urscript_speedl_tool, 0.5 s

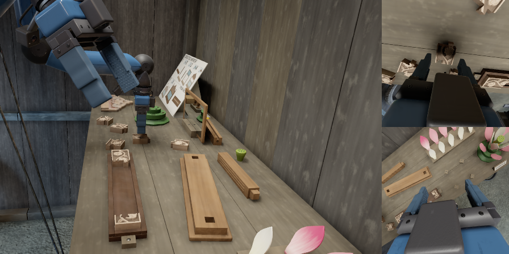R -102 94 433, 56 82 -10, -18 0 -98, 94. L -153 365 1059, 0 100 0, 20 0 -98, 68. Base. Camera 423, 3 31 95, 100 -8 0

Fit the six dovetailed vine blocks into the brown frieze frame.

speedl(in_tool([0.000, 0.000, 0.000, 0.00, 0.00, 0.00]), a=5) # right
rq_move(0) # right
speedl(in_tool([-0.002, 0.002, 0.069, 0.00, 0.00, 0.00]), a=5) # left
rq_move(71) # left
set_base([0.000, 0.000, 0.000])
